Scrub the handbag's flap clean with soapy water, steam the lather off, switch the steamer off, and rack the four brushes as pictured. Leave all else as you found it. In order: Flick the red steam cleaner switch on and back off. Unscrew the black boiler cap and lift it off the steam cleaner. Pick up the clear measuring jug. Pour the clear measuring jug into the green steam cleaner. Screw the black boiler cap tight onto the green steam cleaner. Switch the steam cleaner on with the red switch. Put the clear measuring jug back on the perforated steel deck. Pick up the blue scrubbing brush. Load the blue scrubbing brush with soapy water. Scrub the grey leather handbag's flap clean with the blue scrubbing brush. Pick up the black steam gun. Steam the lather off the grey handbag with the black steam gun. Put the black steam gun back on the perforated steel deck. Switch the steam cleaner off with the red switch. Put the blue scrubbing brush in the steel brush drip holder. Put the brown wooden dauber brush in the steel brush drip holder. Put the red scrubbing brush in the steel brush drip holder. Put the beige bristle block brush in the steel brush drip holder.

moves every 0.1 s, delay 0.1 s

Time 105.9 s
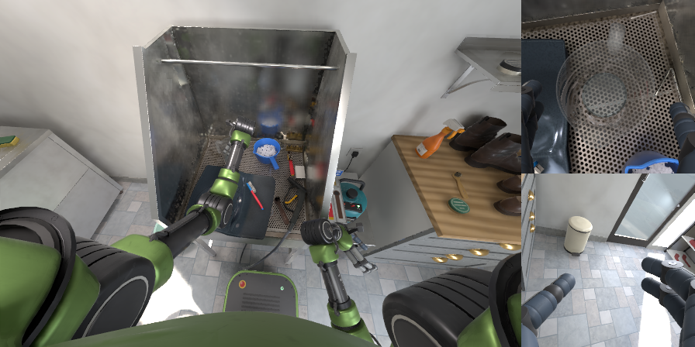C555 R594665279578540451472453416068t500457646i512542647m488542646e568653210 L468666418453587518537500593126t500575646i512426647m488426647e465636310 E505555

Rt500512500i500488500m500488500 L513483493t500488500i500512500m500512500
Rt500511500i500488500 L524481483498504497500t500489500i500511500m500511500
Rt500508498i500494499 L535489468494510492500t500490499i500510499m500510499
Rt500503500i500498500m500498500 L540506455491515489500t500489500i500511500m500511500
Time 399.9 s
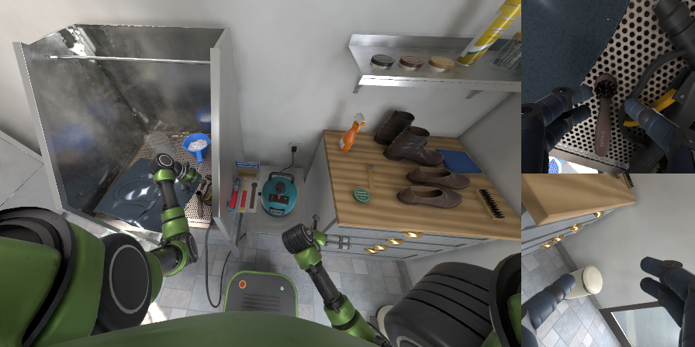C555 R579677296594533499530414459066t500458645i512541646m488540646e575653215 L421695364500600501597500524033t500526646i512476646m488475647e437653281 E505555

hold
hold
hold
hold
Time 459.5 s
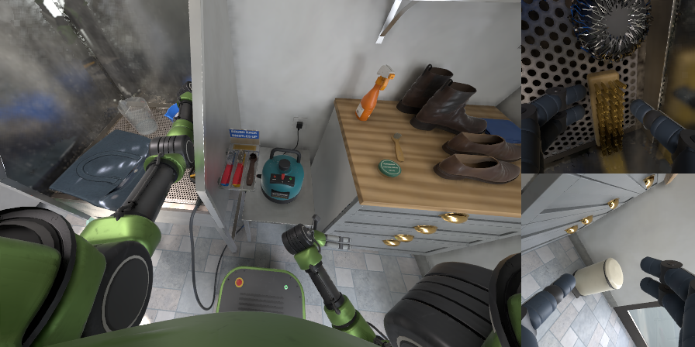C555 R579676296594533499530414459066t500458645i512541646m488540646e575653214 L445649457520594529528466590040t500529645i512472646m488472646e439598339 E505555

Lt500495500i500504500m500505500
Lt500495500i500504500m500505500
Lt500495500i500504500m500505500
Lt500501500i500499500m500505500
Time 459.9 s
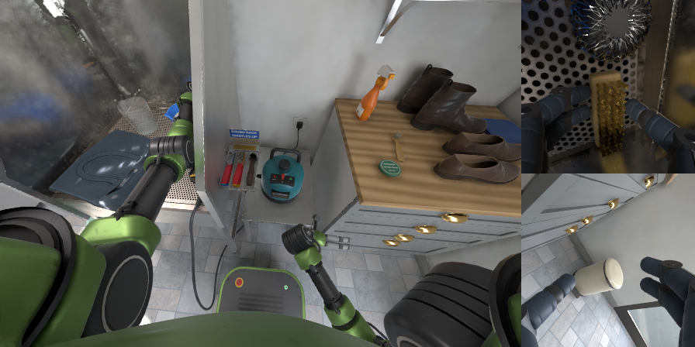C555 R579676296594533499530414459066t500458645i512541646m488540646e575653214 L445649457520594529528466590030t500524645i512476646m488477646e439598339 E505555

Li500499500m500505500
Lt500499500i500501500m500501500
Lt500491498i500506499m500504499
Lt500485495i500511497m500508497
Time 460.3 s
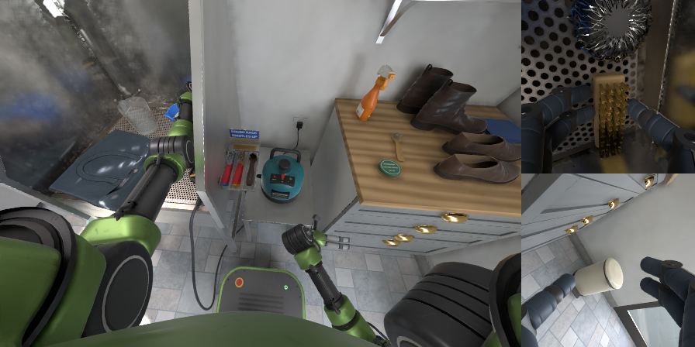C555 R579676296594533499530414459066t500458645i512541646m488540646e575653214 L445649457520594529528466590030t500525646i512476646m488480647e439598339 E505555

Lt500483494i500513496m500512495
Lt500486495m500513495
L500497495500504500500i500513496
L498495488500509500500i500513496m500510497
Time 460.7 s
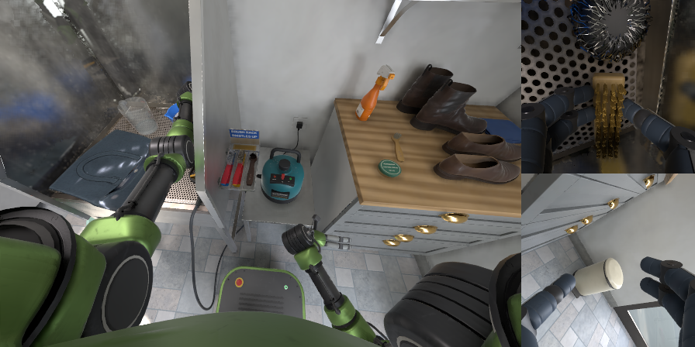C555 R579676296594533499530414459066t500458645i512541646m488540646e575653215 L445648457521594529528466590022t500519644i512479646m488483645e439598339 E505555

L495493481500516500500
L493494475500521500500i500507498m500512496
L492495472501524500500
L493497470500526500500
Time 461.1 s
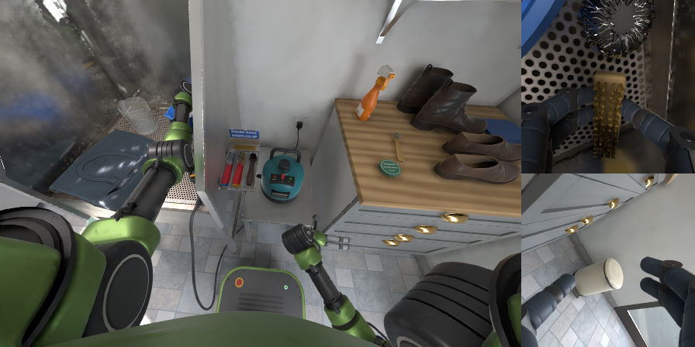C555 R579676296594533499530414459066t500458645i512541646m488540646e575653214 L444647450526594524546466582020t500519644i512482645m488482646e435603336 E505555

L494498475500522499500
L497498484500514499500
hold
hold
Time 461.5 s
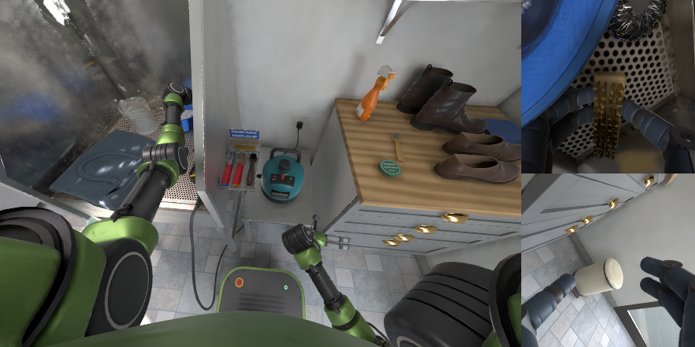C555 R579676296594533499530414459066t500458645i512541646m488540646e575653214 L442647444530593519561466572020t500519644i512482645m488482646e432603336 E505555

hold
hold
L500500497498502502500
L499501495497504504500
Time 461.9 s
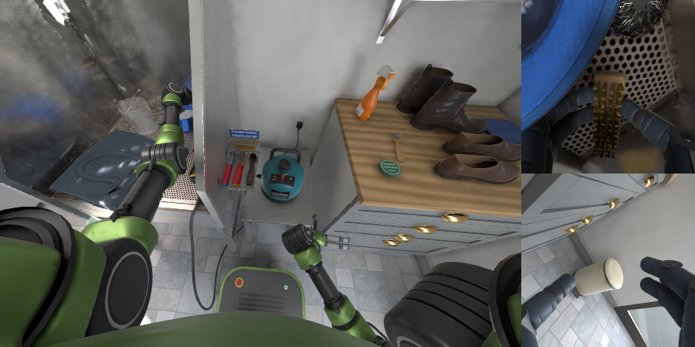C555 R579676296594533499530414459066t500458645i512541646m488540646e575653214 L442647443531593518561466571020t500519644i512482645m488482646e432602336 E505555

L499501494496505505500
L499501494496504505500
L500500495497503503500
hold
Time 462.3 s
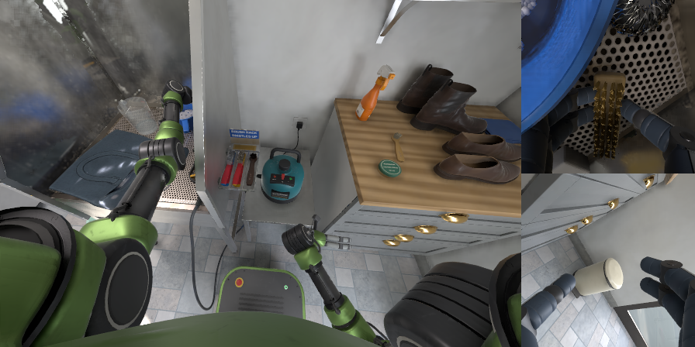C555 R579676296594533499530414459066t500458645i512541646m488540646e575653214 L442648442526596513567473569020t500519644i512482645m488482646e432598338 E505555

hold
hold
L500499499t500491497i500506499m500510497
Lt500497499i500502500m500503499
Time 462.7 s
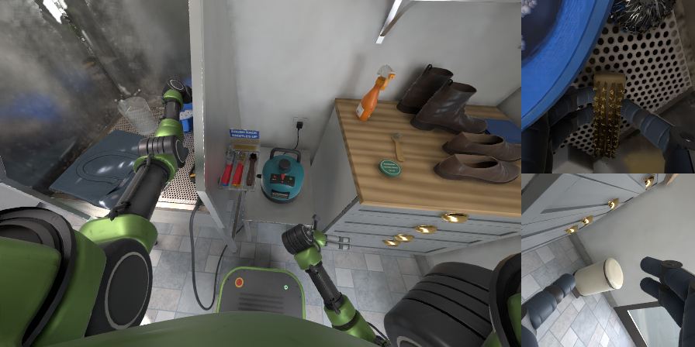C555 R579676296594533499530414459066t500458645i512541646m488540646e575653214 L442648442526596512567473569020t500519644i512482645m488482646e432598338 E505555

Lt500501500i500499500m500499500
Lt500502500i500498500m500498500
Lt500503500i500496500m500497500
Lt500504500i500496500m500496500
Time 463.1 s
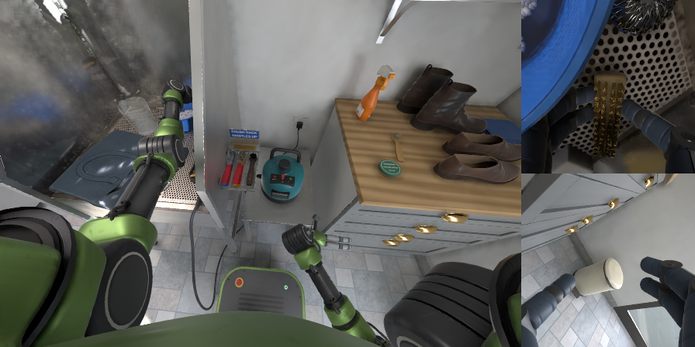C555 R579676296594533499530414459066t500458645i512541646m488540646e575653214 L441648442526596512567473569024t500521644i512480645m488480646e432597338 E505555

L501499498t500509500i500491500m500491500
Lt500509501i500492501m500492500
Li500493501m500493500
hold
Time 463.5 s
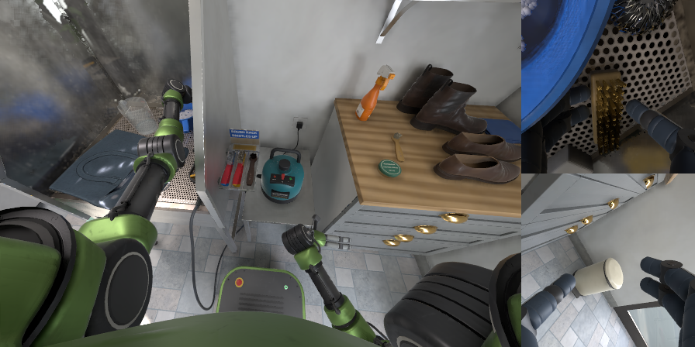C555 R579676296594533499530414459066t500458645i512541646m488540646e575653214 L442648442526596512567473569041t500530645i512472646m488472646e432598338 E505555

hold
hold
hold
R501497499e499497501 L500495498e500494501
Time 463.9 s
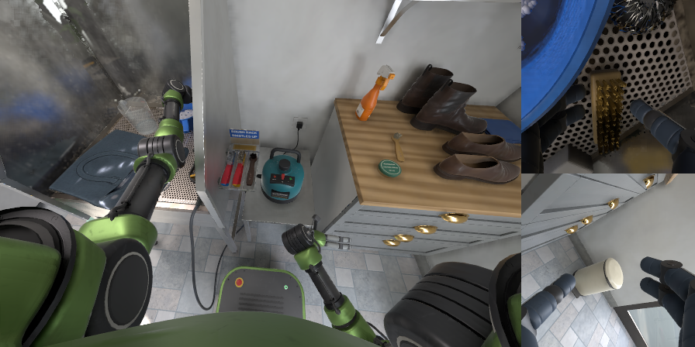C555 R579676296594533499530414459066t500458645i512541646m488540646e575653214 L442648442526596512567473569045t500531645i512470646m488469646e432598338 E505555

R501491499e499491501 L500490498e500489501
R500484499e499484501 L500482499e500481501
R500476499e499479501 L501475499e500476501
R500470499e499476502 L501469499e501473501
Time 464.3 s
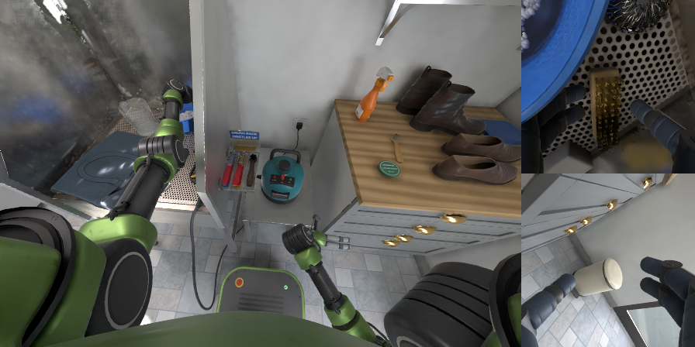C555 R579676295594533499530414459066t500458645i512541646m488540646e575652214 L441648442526596512567473569045t500531645i512469646m488469646e432596338 E505555

R500468500e498475502 L501467498e501473501
R500470499e499474502 L500469498e500472501
R501472499e499474501 L500472498e500472501
R501475499e499474501 L500474498e500472501
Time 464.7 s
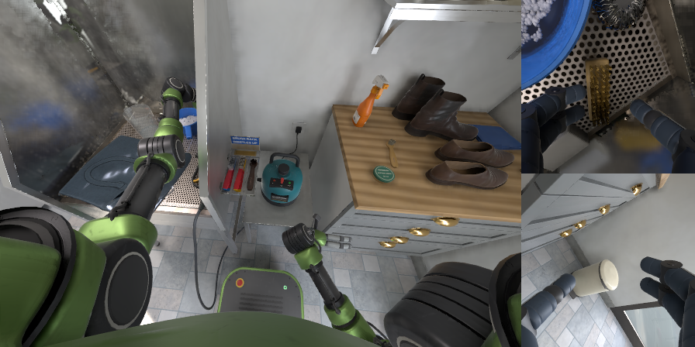C555 R579675296594533499530414459066t500458645i512541646m488540646e575653215 L442646442526596512567473569045t500531645i512469646m488469646e432598338 E505555

R501475499e499474501 L501474498e500472501
R500474499e499474501 L501473498e501471501
R500473499e499474501 L501472498e501471501
R500473499e499474501 L501472498e500471501
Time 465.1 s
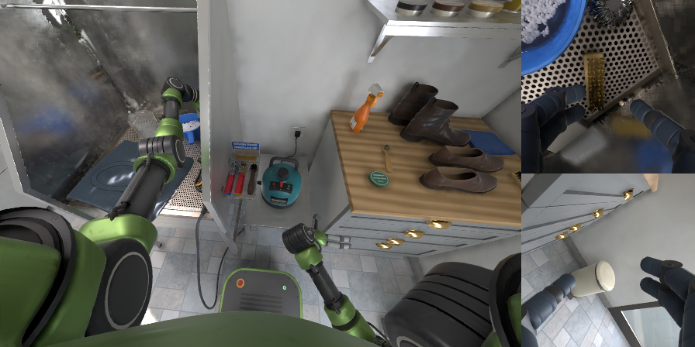C555 R579675295594533499530414459066t500458645i512541646m488540646e575652214 L442646442526596512567473569045t500531645i512469646m488469646e432596338 E505555

R500473499e499474501 L500472498e500471501
R500473499e499474501 L500472498e500471501
R500474499e499474501 L500473499e500471501
R500475499e499474501 L501474499e500471501
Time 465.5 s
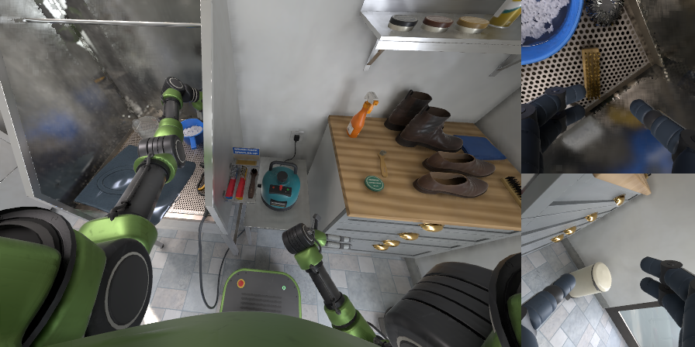C555 R579675295594533499530414459066t500458645i512541646m488540646e575653215 L441646442526596512567473569045t500531645i512469646m488469646e432598338 E505555

R501475499e499474501 L501474498e501471501
R501477499e499473501 L501475498e501471501
R501481499e499475500 L501480498e500473501
R500488499e499483501 L500488498e500480501
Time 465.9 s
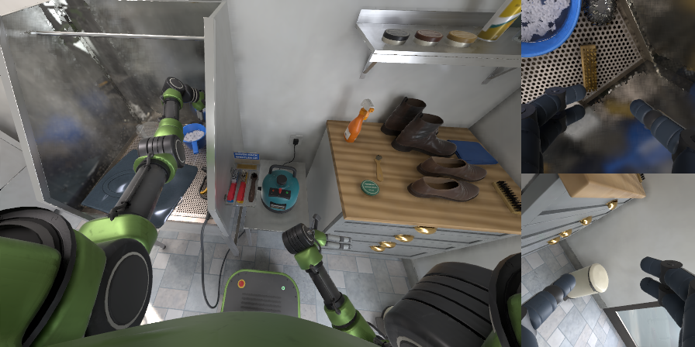C555 R579675295594533499530414459066t500458645i512541646m488540646e575652214 L442647442526596512567473569045t500531645i512469646m488469646e432597338 E505555

hold
hold
L501498499
hold
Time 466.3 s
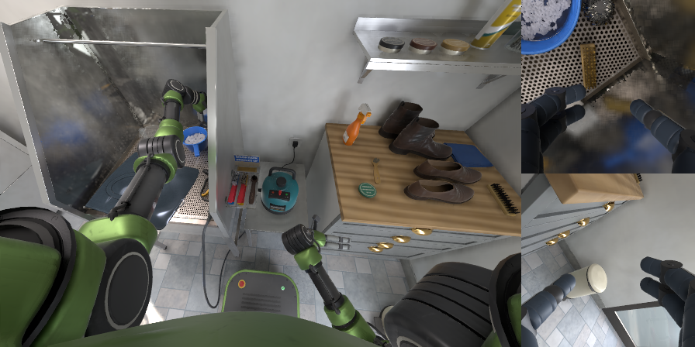C555 R579677295594533499530414459066t500458645i512541646m488540646e575653214 L441648442526596512567473569045t500531645i512469646m488469646e432598338 E505555

hold
hold
L499501501509513510500t500507500i500494500m500494500
L497504505517525519500t500515500i500485500m500485500
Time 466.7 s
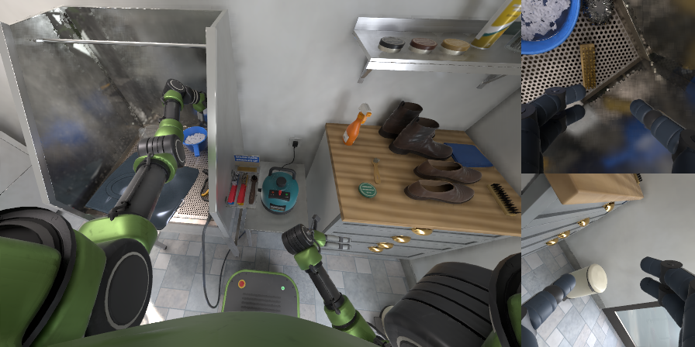C555 R579677295594533499530414459066t500458645i512541646m488540646e575653214 L441648442524596513570473567047t500533645i512469646m488468646e432598338 E505555

L496507508524536526500t500522500i500478500m500478500
L495508510526539528500t500526500i500474500m500474500
L494509510526540528500t500522500i500477500m500478500
L494509510526541528500
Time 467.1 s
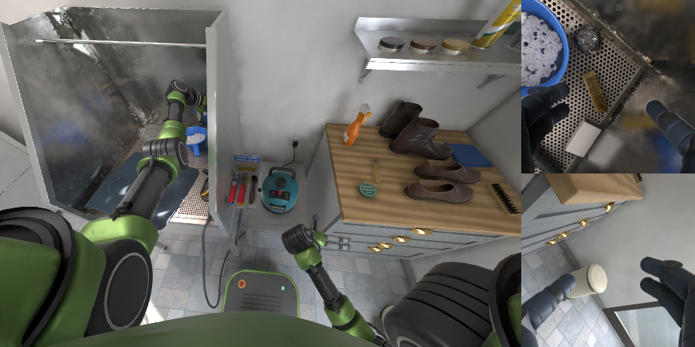C555 R579677295594533499530414459066t500458645i512541646m488540646e575653214 L439651445507595531594483531095t500557646i512445647m488444647e434601337 E505555

L494509509526541528500
L494509508526541527500
L494508507526541527500
L494508506526541527500
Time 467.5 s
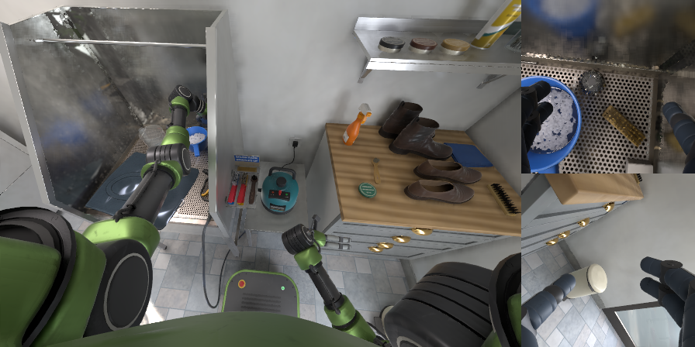C555 R579677295594533499530414459066t500458645i512541646m488540646e575653214 L437655450499580560596517478114t500566645i512434647m488435647e435606335 E505555

L495507504526542528500
L496506503526541528500
L498505502525541528500
L499503501525541529500
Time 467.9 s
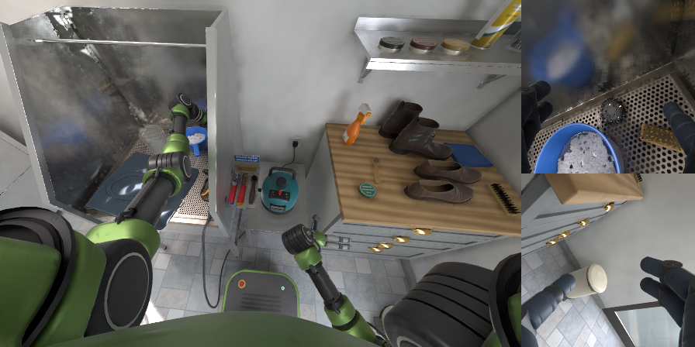C555 R579677296594533499530414459066t500458645i512541646m488540646e575653214 L435657452508562578571551452114t500566645i512434647m488435647e434611332 E505555

L501502500525541530500
L503501500525540530500
L506499500524540531500
L509498501523539532500
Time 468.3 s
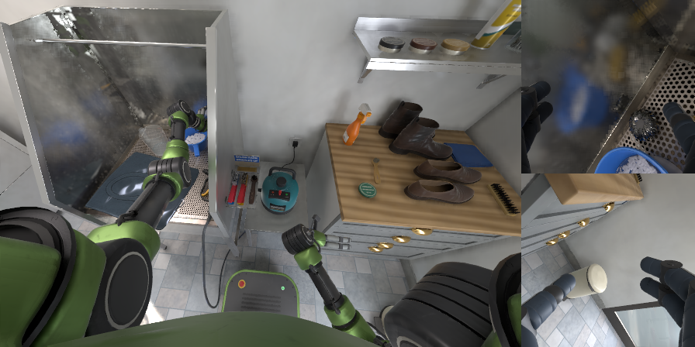C555 R579677296594533499530414459066t500458645i512541646m488540646e575653214 L436657453532543584517585450114t500566645i512434647m488435647e433614330 E505555

L510497501521539534500
L511496501520539535500
L511497500518539536500
L510499499516539536500
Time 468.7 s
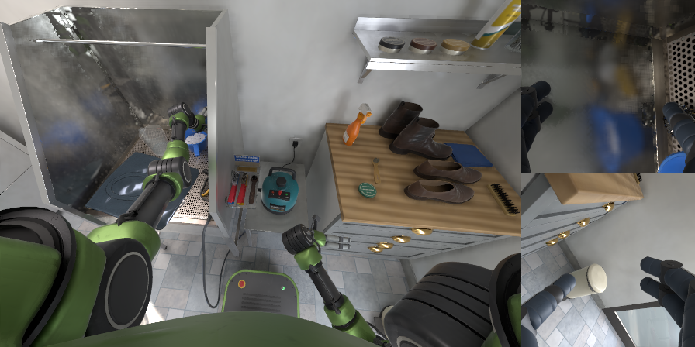C555 R579677296594533499530414459066t500458645i512541646m488540646e575653214 L440656453552541575464590476114t500566645i512434647m488435647e434612331 E505555

L507502497514539537500
L505507495512539538500
L504511493511539538500
L504515490510539538500
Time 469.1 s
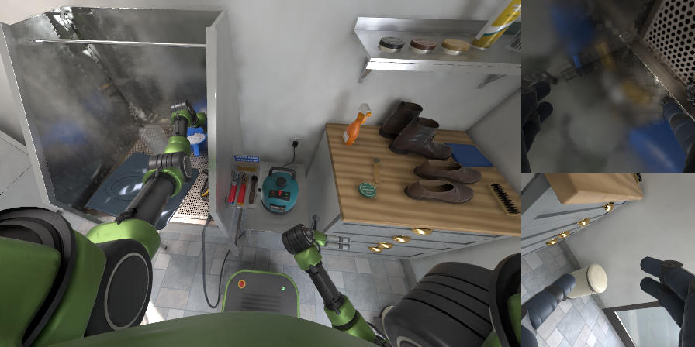C555 R579677296594533499530414459066t500458645i512541646m488540646e575653214 L442658453562553558430571509114t500566645i512434647m488435647e435608333 E505555

L505519487508536534500
L506522484507531530500
L506525481505526525500
L506526480504522522500
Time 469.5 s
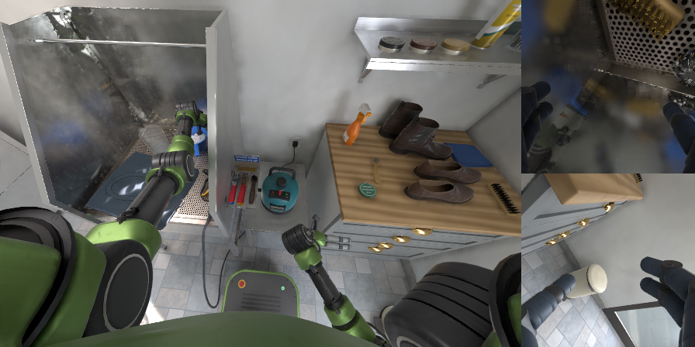C555 R579677295594533499530414459066t500458645i512541646m488540646e575653214 L443665448557572540420539546114t500566645i512434647m488435647e438612332 E505555

L506525480503518518500
L505524480502515515500
L505524480502513513500
L505522482502512512500
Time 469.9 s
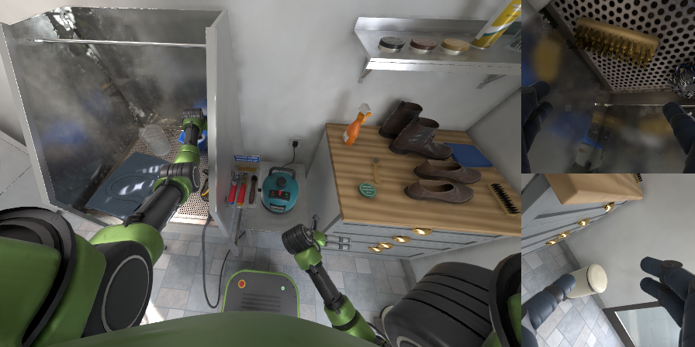C555 R579677296594533499530414459066t500458645i512541646m488540646e575653214 L445675441548582530426519565115t500566645i512434647m488435647e441620327 E505555

L504516487501508509500
hold
hold
L500500498
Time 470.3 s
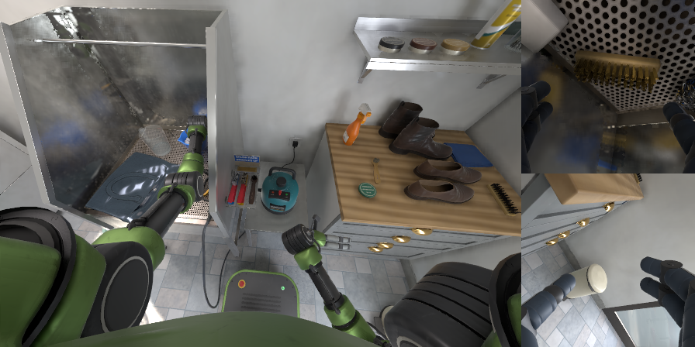C555 R579677296594533499530414459066t500458645i512541646m488540646e575653214 L446679438543586528430513570114t500566645i512434647m488435647e442624324 E505555

hold
hold
L500510499502499499500
L500520499504499499500
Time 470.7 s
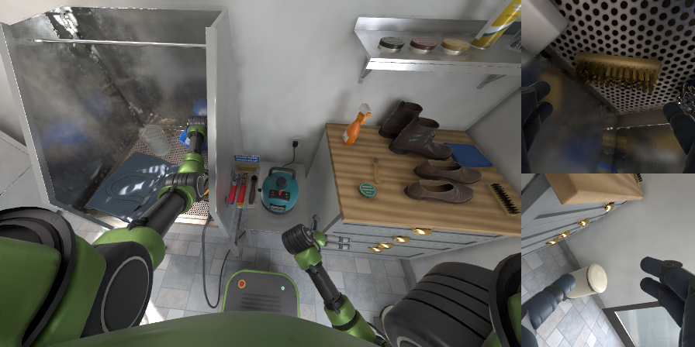C555 R579677296594533499530414459066t500458645i512541646m488540646e575653214 L446680438543586528430513570115t500566645i512434647m488435647e442624324 E505555

L500525498504499499500
L500522499
L500518499502499500500
L500514499
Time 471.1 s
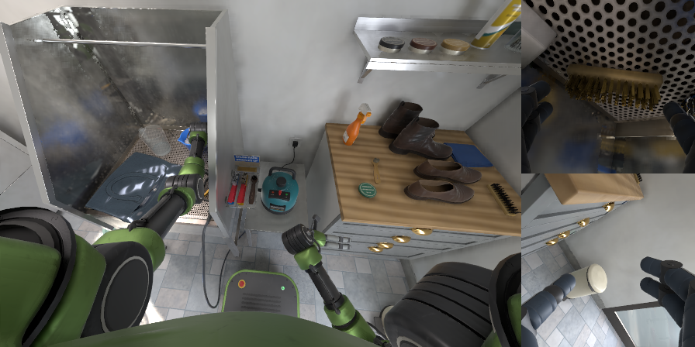C555 R579677296594533499530414459066t500458645i512541646m488540646e575653214 L446688438544584531429511570114t500566645i512434647m488435647e442625323 E505555

L500508499
hold
hold
hold
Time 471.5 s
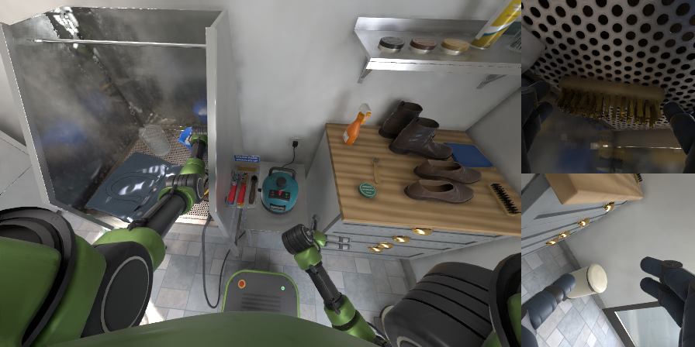C555 R579677296594533499530414459066t500458645i512541646m488540646e575653214 L446691438544584532429510569114t500566645i512434647m488435647e442625323 E505555

hold
L501499498
Lt500495500i500504500m500505500
hold
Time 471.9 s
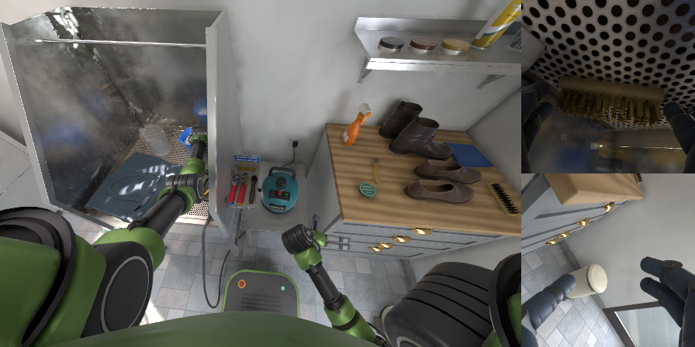C555 R579677296594533499530414459066t500458645i512541646m488540646e575653214 L446691438544584532429510569113t500565646i512435647m488436647e442625323 E505555

L500499499t500495500i500504500m500505500
Lt500495500i500504500m500505500
Lt500495500i500504500m500505500
Lt500495500i500504500m500505500
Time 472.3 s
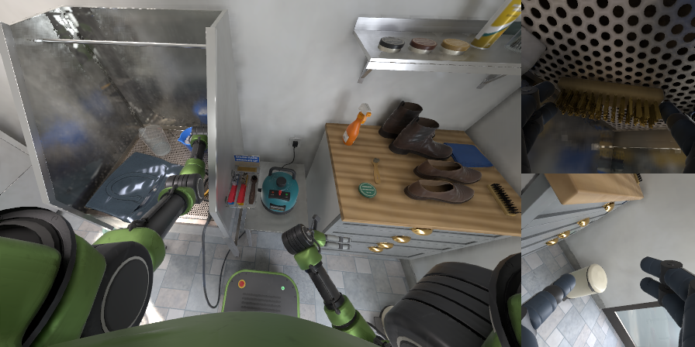C555 R579677296594533499530414459066t500458645i512541646m488540646e575653214 L446691438544584532429510569102t500560645i512440647m488442647e442625323 E505555

Lt500501500i500499500m500505500
Lt500497500i500502500m500502500
Lt500489501i500507501m500507501
Lt500481501i500513501m500511501
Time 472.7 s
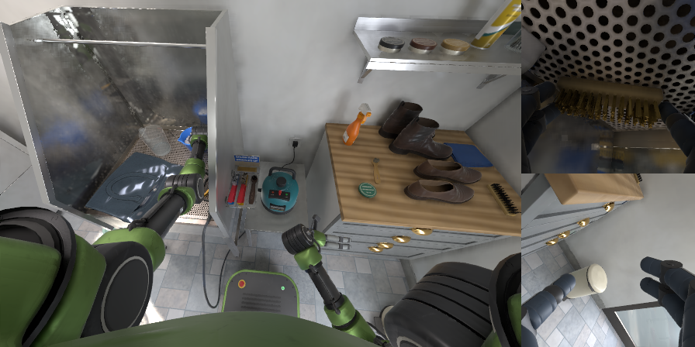C555 R579677296594533499530414459066t500458645i512541646m488540646e575653214 L446691438544584532429510569099t500558645i512440647m488444646e442625323 E505555

L500494499t500480501i500514502m500514501
L499487499t500481500i500516501m500516500
L499480499i500513501m500518501
L498475499
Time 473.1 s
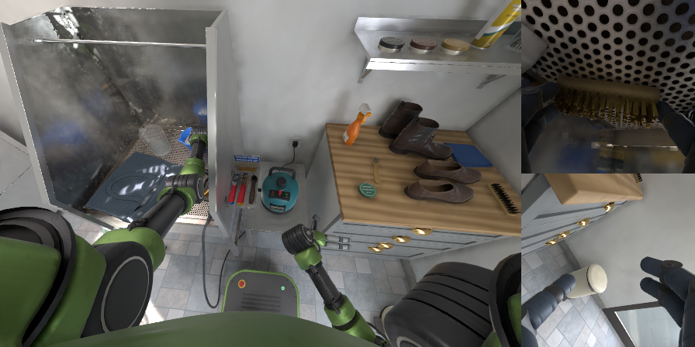C555 R579677296594533499530414459066t500458645i512541646m488540646e575653214 L446689438544584532429510569095t500555645i512443647m488443646e442626323 E505555

L498474499
L498474498
L499478499
hold
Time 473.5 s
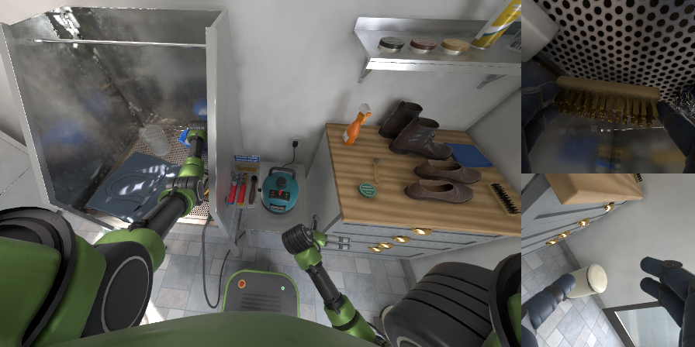C555 R579677296594533499530414459066t500458645i512541646m488540646e575653214 L445680438543584532429510569095t500555645i512443647m488444647e442627322 E505555

L500493499
hold
hold
hold
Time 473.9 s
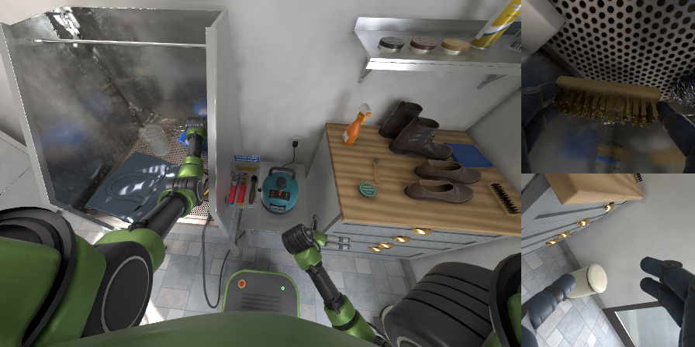C555 R579677296594533499530414459066t500458645i512541646m488540646e575653214 L445678438543584532429510569095t500555645i512443647m488444647e442627322 E505555

hold
hold
L500498500
hold
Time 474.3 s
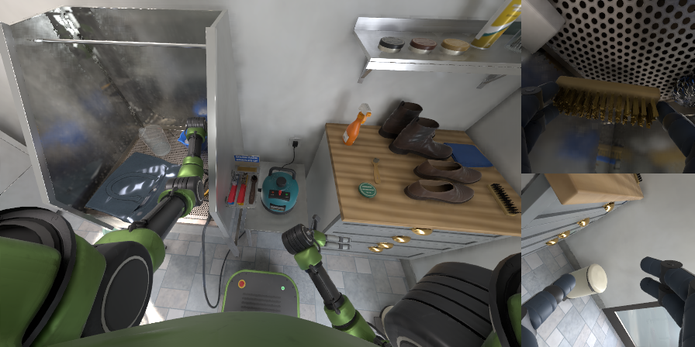C555 R579677296594533499530414459066t500458645i512541646m488540646e575653214 L445678438544584532429510569095t500555645i512443647m488444647e442627322 E505555

hold
hold
L497485501497501499500
L494471504494502498500
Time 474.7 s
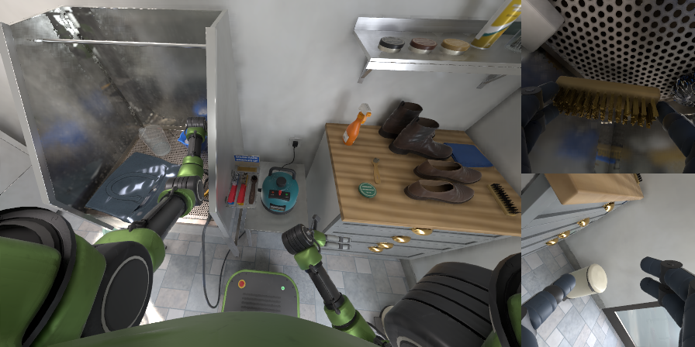C555 R579677296594533499530414459066t500458645i512541646m488540646e575653214 L445678438544584532429510569095t500555645i512443647m488444647e442626322 E505555

L490457506492503497500
L488451505491503496500
L484442501490502497500
L482434497491502498500
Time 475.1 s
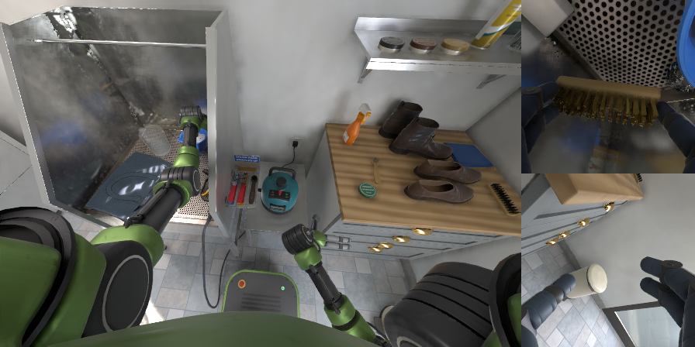C555 R579677296594533499530414459066t500458645i512541646m488540646e575653214 L441665440547585523431519570095t500555645i512443647m488444647e438615330 E505555

L482428491493501499500
L483426486497500501500
L486426480500498502500
L489427476503497504500
